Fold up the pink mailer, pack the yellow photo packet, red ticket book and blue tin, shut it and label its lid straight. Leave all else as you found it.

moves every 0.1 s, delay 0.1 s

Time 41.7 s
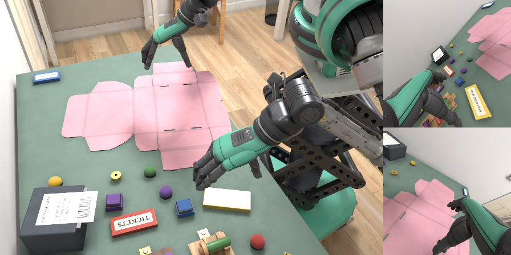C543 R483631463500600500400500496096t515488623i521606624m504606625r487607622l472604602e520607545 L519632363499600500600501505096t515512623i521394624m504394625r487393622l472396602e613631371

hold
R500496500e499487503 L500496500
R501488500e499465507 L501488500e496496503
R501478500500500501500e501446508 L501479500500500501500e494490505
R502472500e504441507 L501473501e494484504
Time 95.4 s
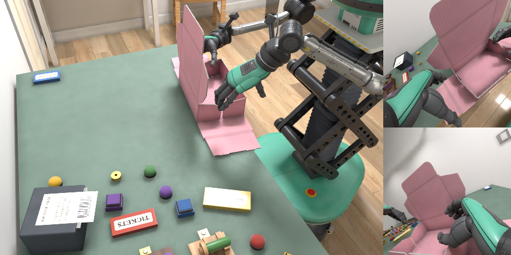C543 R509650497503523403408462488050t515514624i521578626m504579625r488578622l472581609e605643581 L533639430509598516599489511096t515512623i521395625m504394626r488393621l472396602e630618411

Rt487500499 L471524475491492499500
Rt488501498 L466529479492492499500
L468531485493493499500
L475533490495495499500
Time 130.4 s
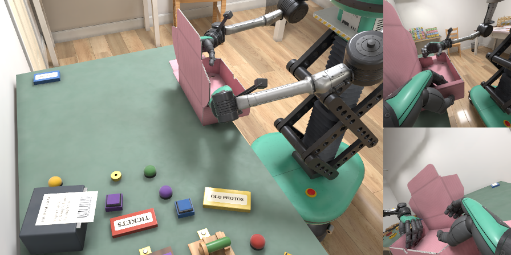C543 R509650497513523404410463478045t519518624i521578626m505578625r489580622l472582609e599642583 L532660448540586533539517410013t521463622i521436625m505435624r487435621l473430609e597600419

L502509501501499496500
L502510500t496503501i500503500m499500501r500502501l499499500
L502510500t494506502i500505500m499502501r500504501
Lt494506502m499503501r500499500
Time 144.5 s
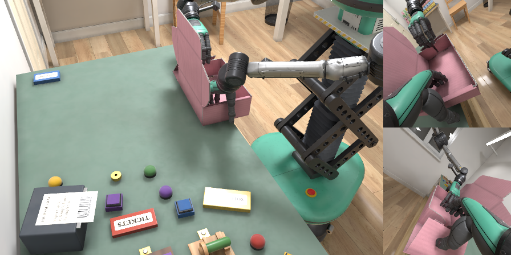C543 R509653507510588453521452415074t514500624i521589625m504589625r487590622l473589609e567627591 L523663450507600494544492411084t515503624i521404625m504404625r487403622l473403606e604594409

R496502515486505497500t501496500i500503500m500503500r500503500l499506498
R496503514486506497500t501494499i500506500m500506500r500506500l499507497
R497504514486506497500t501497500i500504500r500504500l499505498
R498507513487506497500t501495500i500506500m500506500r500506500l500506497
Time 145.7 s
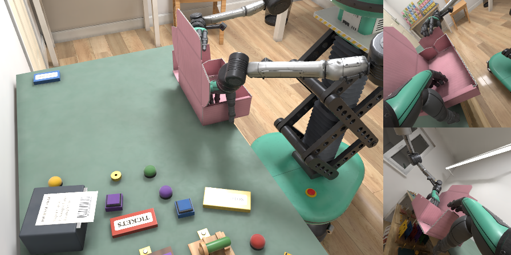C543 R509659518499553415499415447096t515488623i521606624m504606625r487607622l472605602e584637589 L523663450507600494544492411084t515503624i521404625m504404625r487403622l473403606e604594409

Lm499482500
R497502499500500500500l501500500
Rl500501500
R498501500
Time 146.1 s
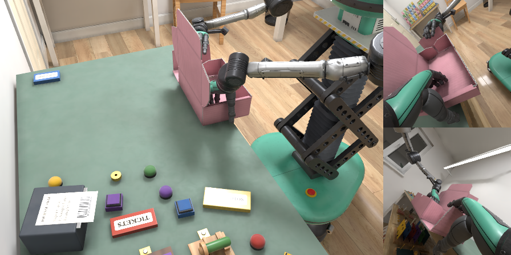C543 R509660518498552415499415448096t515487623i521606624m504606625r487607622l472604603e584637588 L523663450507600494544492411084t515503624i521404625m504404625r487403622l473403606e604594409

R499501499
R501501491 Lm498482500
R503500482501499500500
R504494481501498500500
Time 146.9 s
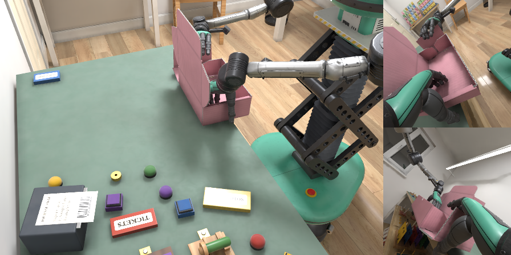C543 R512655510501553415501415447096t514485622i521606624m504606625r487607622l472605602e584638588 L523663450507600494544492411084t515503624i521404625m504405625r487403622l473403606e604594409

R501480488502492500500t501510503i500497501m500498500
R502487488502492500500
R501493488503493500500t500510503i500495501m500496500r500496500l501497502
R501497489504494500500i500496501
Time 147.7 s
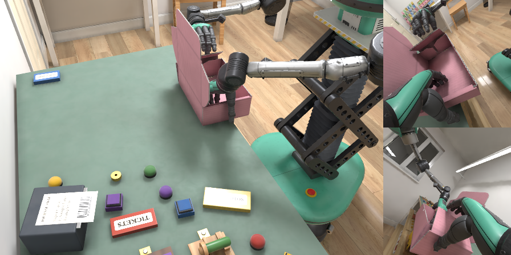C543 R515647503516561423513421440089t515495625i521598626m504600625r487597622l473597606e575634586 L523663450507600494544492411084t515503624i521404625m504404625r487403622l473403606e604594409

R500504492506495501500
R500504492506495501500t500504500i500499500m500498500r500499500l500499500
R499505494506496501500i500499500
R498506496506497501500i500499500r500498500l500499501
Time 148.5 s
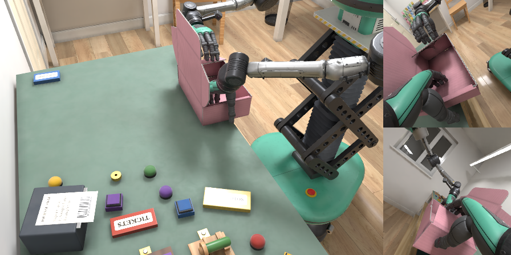C543 R516651500519576438522435427079t515501625i521595626m504597625r488594622l472595607e569630587 L523663450507600494544492411084t515503624i521404625m504404625r487403622l473403606e605594409

R496506499508498502500t500503500i500498500m500498500
R496506498511498502500t500503500i500498500r500498500
R497506497514498502500t499503500i500498500m500498500l500499501
R496506496515498502500t499503500i500498500m500498500r500498500 Lm498482500
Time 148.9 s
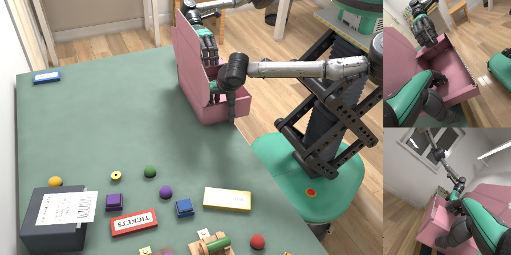C543 R515653499518584449526446420075t516504625i521593626m504595625r488591622l472593608e565628587 L523663450507600494544492411084t515503624i521404625m504404625r487403622l473403606e605594409

R496506497515497502500i500498500m500498500r500498500l500498501
R495507498515497501500t500504500i500498500m500498500r500498500
R495507499515498499500t500505500i500497500m500498500r500498500
R495508499514498496500t500502500r500498500l500498500
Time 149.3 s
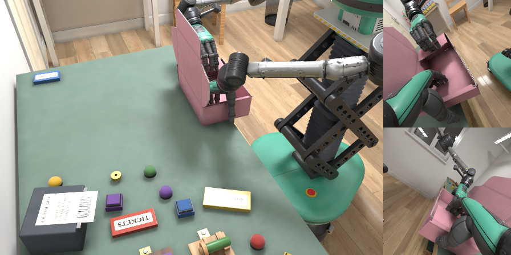C543 R514655499518593468530464412070t515507625i521592626m504593625r488589622l472591609e559624584 L523663450507600494544492411084t515503624i521404625m504404625r487403622l473403606e604594409

R495509500514498494500t500501500i499496500m500497500r500497500l500498500
R494510500514498493500t500501500i499496500m500496500r500497500l500498500
R494510500513499493500i500496500r500499500
R495508501509499495500t500502500i500497500m500496500l500499500
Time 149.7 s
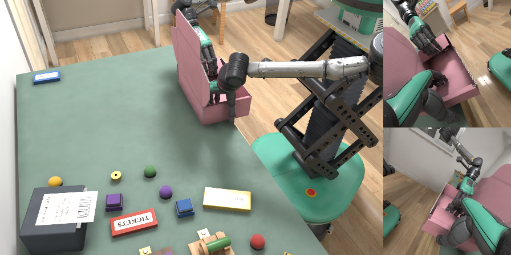C543 R514657500525596486531478407066t515509625i521589626m504592625r488589621l472588609e554620578 L523663450507600494544492411084t515503624i521404625m504404625r487403622l473403606e604594409

Ri500497500r499499500l500499500 Lm499483500
Rt500502500m500496500l500498500
Rt500502499i500497500r499498501
Rt500502499m500496500l500498500
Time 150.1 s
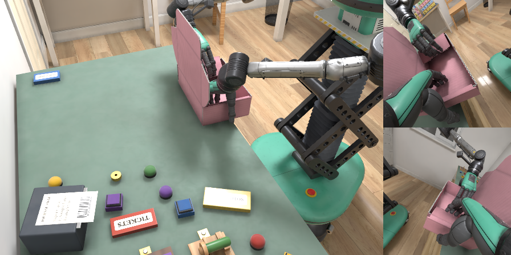C543 R513658500528596491531482407062t516511625i521587626m504590625r488589621l472586609e553619577 L523663450507600494544492411084t515503624i521404625m504404625r487403622l473403606e604594409

Rt500503500i500496500m500495500l500498500
Rt500503500i500495500m500494500r499499500l500497500
Rt500503500m500494500l500497500
Rt500503499i500495499m500494499l500497500
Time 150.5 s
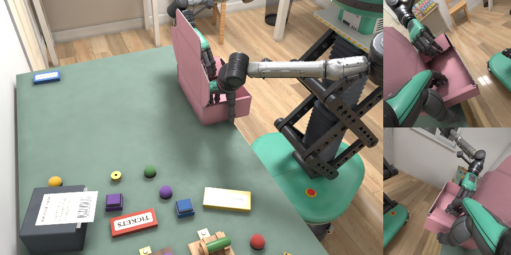C543 R513658500528596491531482407056t516515625i521584626m504588626r488588621l472583609e553619577 L523663450507600494544492411084t515503624i521404625m504404625r487403622l473403606e604594409

Rt500503499m500493499r500499500
Ri500496500
Rt500503500i500497500m500495500r500499500l500498500
R499501500495501499500t500502500i500499500m500499500l500499500 Lm499486500
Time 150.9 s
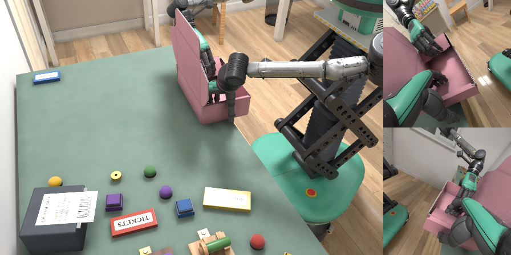C543 R513658500528596491531482406052t516516624i521581625m504585625r488587621l472580609e553619577 L522663450507600494544492411086t515503624i521404625m504400625r487403622l473403606e604594409

R501498499489501499500t500501500i500501500m500502500r500501500l500501500 Lm499487500
R502497498485501499500t500501500i500502500m500503500r500502500l500502500 Lm499488501
R503496498484501498500m500501500r500501500 Lm499489501
R502496498483502498500r500499500 Lm500489501
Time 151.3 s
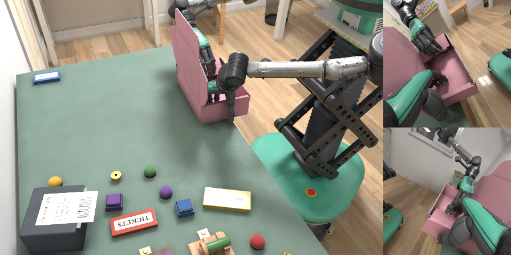C543 R514656499528593477529469410057t514513624i521583625m504587625r488588621l472581609e556622580 L522663451507600494544492411086t515503624i521404625m504401625r487403622l473403606e604594409

R502497497484502498500m500499500r500498500 Lm500490501
R502498497489501499500t502505500m500498500r500496500
R501500497494500499500t502502500i500498500r500498500l500501500
R501502497499499498500t502501500i500497500m500495500r500495500 Lm499491501
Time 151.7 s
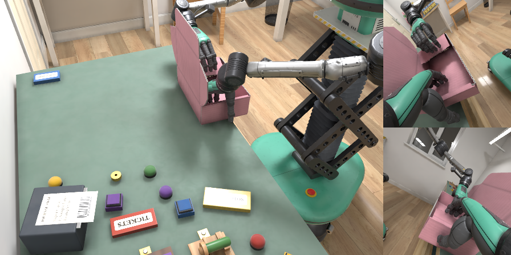C543 R514655499529587461527454416061t513509624i521583625m504586625r488585621l472581609e559625581 L522663451507600494544492411085t515503624i521404625m504401625r487403622l473403606e604594409

R500503497503499498500i500495500m500495500r500495500l500499500
R499504498506498498500t502502500m500495500r500495500
R499505499506498498500i500496500m500495500r500495500l500496500 Lm500492501
R498504499506499498500t501507500m500499500r500494500l500496500
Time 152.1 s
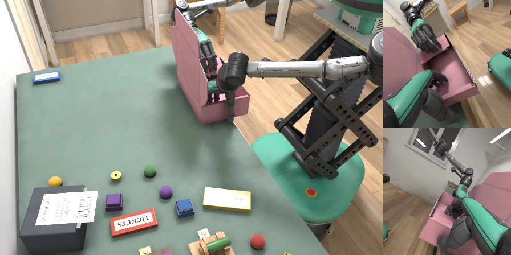C543 R515655499531589466528457414057t514507624i521578625m504581625r488580621l472581609e557624579 L522663451507600495544492411085t515503624i521404625m504401625r487403622l473403606e604594409

R498504499507499498500t501510500i500497500m500499500 Lm500493501
R498504499507498497500t501510500i500497500m500499500r500496500l500497500 Lm500494502
R498505500507498497500t501509500i500497500m500498500r500497500l500497500
R499505499508498497500t501509500i500497500m500497500r500499500l500497500 Lm500494502
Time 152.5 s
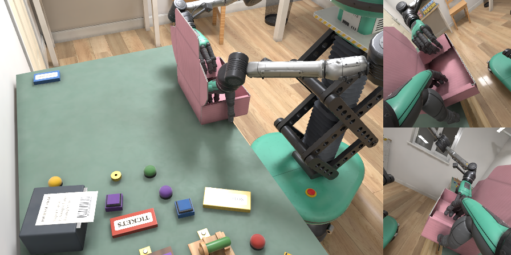C543 R514657499535591475529465411049t514512624i521574625m504579625r488575621l472576609e555621577 L522663451507600495544492411085t515503624i521404625m504401625r487403622l473403606e604594409

R499505499508499497500t501508500i500497500m500497500l500497500 Lm500494502
R499505499507499497500t501508500i500496500m500497500r500499500l500497500 Lm500495501
R499505500507499496500t501510499i500496499m500497499l501497500
R498504500506499495500t501511498i500495499m500496499l501497500
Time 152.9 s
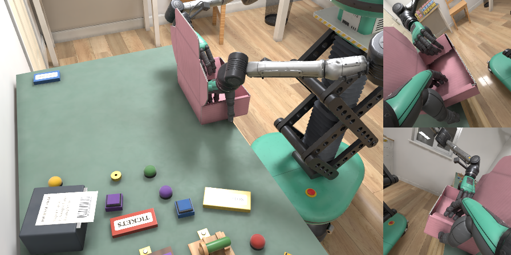C543 R514658500538591486529473408040t514518624i521570625m504575625r488574621l472572609e552619574 L522663451507600495544492411085t515503624i521404625m504402625r487403622l473403606e604594409

R498504500506499494500t502511498i500495499m500496499r500499500l500497500 Lm500496502
R498504500506499494500t502511498i500495499m500496500r500498500l500497500
R498504500506499495500t502511499i500495499m500497500
R498504500505500495500t502512498i500495499m500497500r500498500
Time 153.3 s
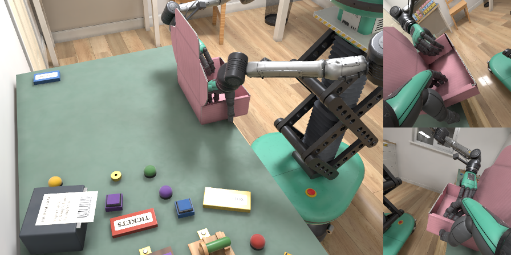C543 R514659501545589495529480406029t514523623i521565624m504570624r488572621l473569609e550617570 L522663451507600494544492411085t515503624i521404625m504402625r487403622l473403606e604594409

R499505500505500495500t501512498i500494499m500497500 Lm500496503
R499504499503500496500t501512498i500493499m500496500r500498500l500499500 Lm500497503
Rt502512497i499492498
Rt502514497i499492498m500496499r500498500
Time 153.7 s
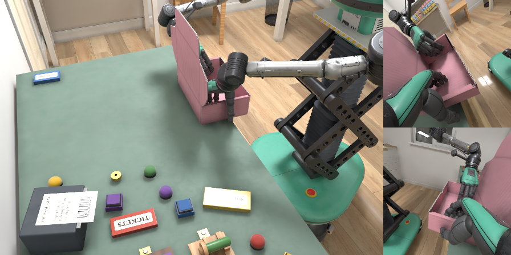C543 R513660502550587500528484405021t515528623i521562624m504566624r488570621l473568609e548615567 L522663451507600495544492411084t515503624i521404625m504403625r487403622l473403606e604594409

Rt502515496i499492498m500496499r500498500l500499500
Rt502516496i500491498r500498500
Rt502518495i500490497m500496499r500498499
R500501499t502519494i500489496r500497499l500499500
R499501500t502520494m500496499 Lm500497502
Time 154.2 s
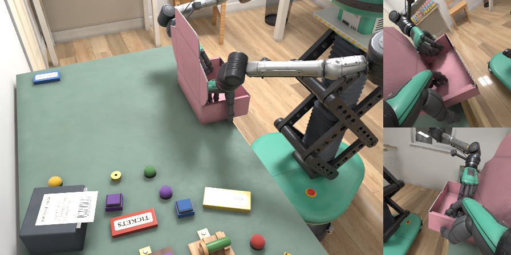C543 R513660502550587500528484405017t515529623i521560625m504563624r488567621l473566609e548615568 L522663451507600495544492411084t515503624i521404625m504403626r487403622l473403606e604594409

R499500501t502522493i499488496m500495499
R498500502500501499500t502522493i499486495m500494498l500499500
R498500502t503524492i499484495m500492498r500499500
R497499503t503524491i500483494m500491497r500498500
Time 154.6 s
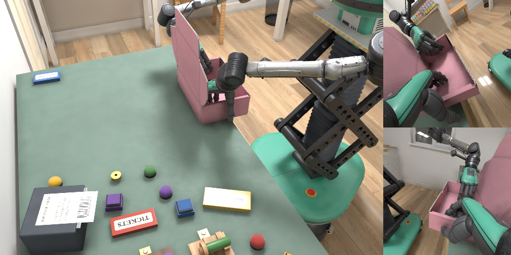C543 R513660503550587499527484405016t514531623i520561625m504563625r488566621l473566609e549615568 L522663451507600495544492411085t515503624i521404625m504402625r487403622l473403606e604594409

R497499502500501500500t503525490i500481493m500490496l500499500 Lm499498501
R498499502t504526490i499480492m501489496r500497499l500498500
R498499502t504527489r500496499
Lm500500502
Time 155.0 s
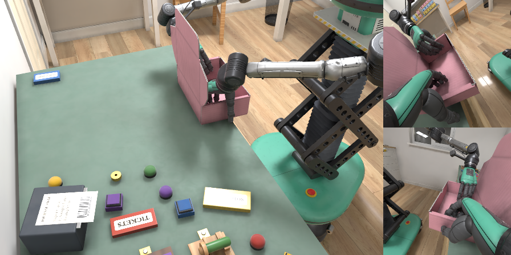C543 R513659503550587499526483405015t513532623i520561625m505563625r488565621l473566609e549615569 L522663451507600495544492411085t515503624i521404625m504402624r487403622l473403606e604594409

Rt505529488i500479491m500488495l500498500 Lm500500503
Rt505530487i500478491
Lm500501503
Rt506532486i502477490l501497499
hold
Rt507534484i503475489m501487494r500496499 Lm500501503
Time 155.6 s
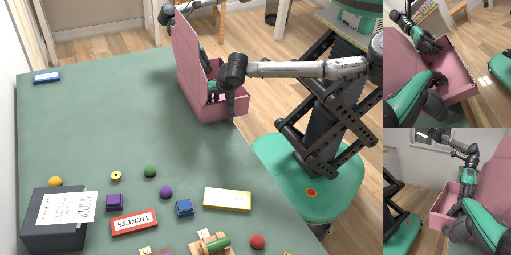C543 R513659503550587499527483405015t513532623i518561625m504563625r487565621l472565609e549615569 L522663451507600495544492411085t515503624i521404625m504402625r487403622l473403606e604594409

R497500502
Rt506535483m501486494l500498500 Lm500501503
hold
hold
R498500503497501500500 Lm500501502
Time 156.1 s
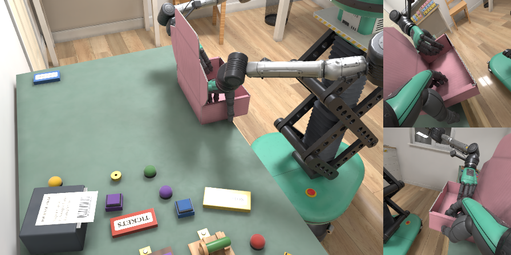C543 R513659503550587499527483405014t513532623i520561625m505563625r487565621l472565609e549615569 L522663451507600495544492411084t515503624i521404625m504403625r487403622l473403606e604594409

R497500503493501501500
R497499504491501501500m500486493r501495499l500497499 Lm500502502
R498499504491501501500
R498499503491502500500i499474488
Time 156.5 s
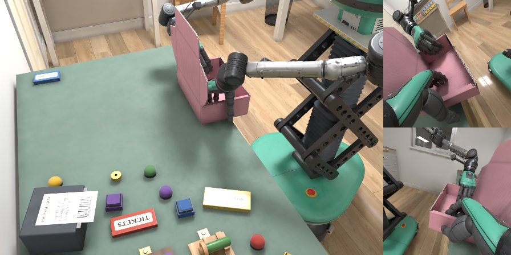C543 R513659504549586489526474407014t514533623i520561626m504563625r488565621l472565609e550617571 L522663451507600495544492411084t515503624i521404625m504403625r487403622l473403606e604594409

R498499503491502501500
R498499503492501501500m500485493r500494498
hold
R499499501497500500500
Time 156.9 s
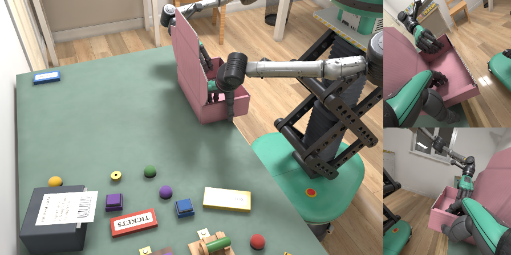C543 R513660504548586481525466410009t515535623i523559625m503560624r488561620l472563609e552619573 L522663451507600495544492411084t515503624i521404625m504403625r487403622l473403606e604594409

hold
hold
hold
Lm499501503
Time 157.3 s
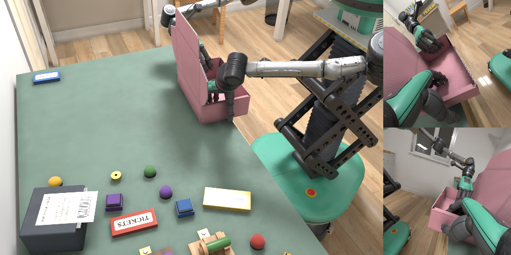C543 R513660504548585480525465410008t515536622i523558625m503558624r488560620l473563608e552619573 L522663451507600495544492411084t515503624i521404625m504403625r487403622l473403606e604594409

Rt503531485m501490494
hold
hold
R499498499t504533484i497475488m501489495r500499500l500499500
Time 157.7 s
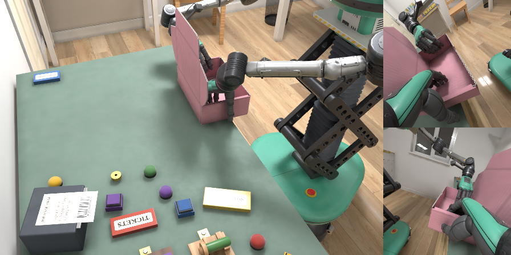C543 R513660504548585480525465410004t515537622i523556624m503556622r488559619l473563608e552619573 L522663451507600495544492410084t515503624i521404625m504404625r487403622l473403606e604594409

Rt503531485i497478490m501491497
R499499499501500499500t502524490i498482493m501493498r500500501
R498502498504500499500t501518494i499485494m501495498r500501501
R499504498507500499500t500513496i499488495m501496498
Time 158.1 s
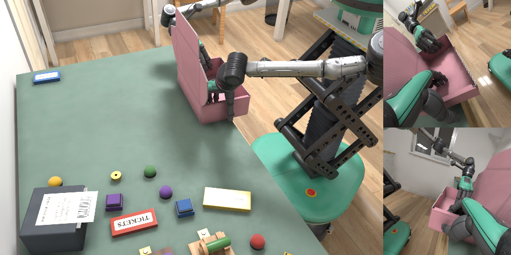C543 R513660504549586482525467409005t515536623i522556625m504556624r488559620l473562608e552619572 L522663451507600495544492411084t515503624i521404625m504404625r487403622l473403606e604594409

R499505499508499499500t499510497i498489496m501497499
R499507499508499499500t499508498i499491497m501498499l500501501
R499509499508499499500t499507498 Lm500501502
R499510499508499499500t499506498i500491496m500499499r500501501
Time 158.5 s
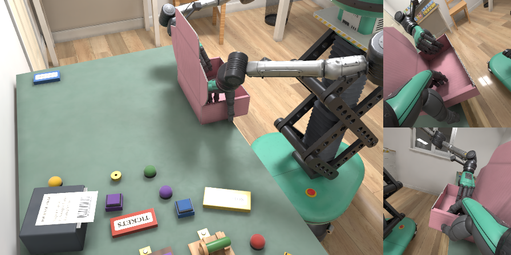C543 R513660504549587491526476406005t515536623i520556625m505556624r488559620l473563609e550617570 L522663451507600495544492411084t515503624i521404625m503403626r487403622l473403606e604594409

R499511499508499499500l500499500 Lm501501502
R499511499507500500500t498504499i500492497
R499509500504500500500r500499500 Lm501501502
Rm500499500l500499500
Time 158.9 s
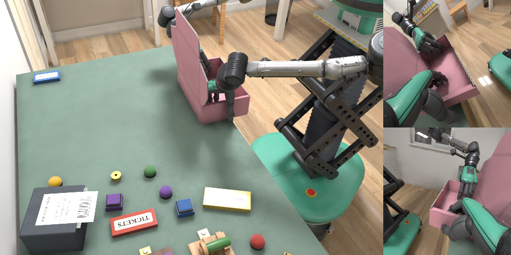C543 R513662504550587499526483405006t515535623i521555625m505556623r488560621l473562609e549616568 L522663451507600495544492411084t515503624i521404625m504403625r487403622l473403606e604594409

hold
Rt499506498i499492497
Rt500518494i499486494m500496498r500498499l500499500
Rt502531485i498479489m500492496r500496499l500498499
R499506501t503535482i498476488m500491496r500496499l500498499
Rm500490496r500497499
